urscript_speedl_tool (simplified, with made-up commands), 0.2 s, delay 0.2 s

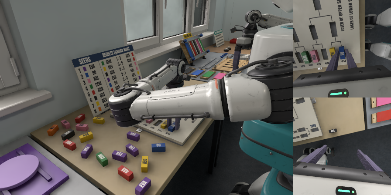R 504 313 966, 0 100 0, 84 0 54, 128. L 97 459 672, 0 100 0, 81 0 -59, 28. Base. Camera 488, -2 43 90, 100 4 0

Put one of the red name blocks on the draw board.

right: speedl(in_tool([0.000, 0.000, 0.000, 0.00, 0.00, 0.00]), a=5)
right: rq_move(0)
left: speedl(in_tool([-0.001, 0.000, -0.089, 0.00, 0.00, 0.00]), a=5)
left: rq_move(200)
set_base([0.000, 0.000, 0.00])
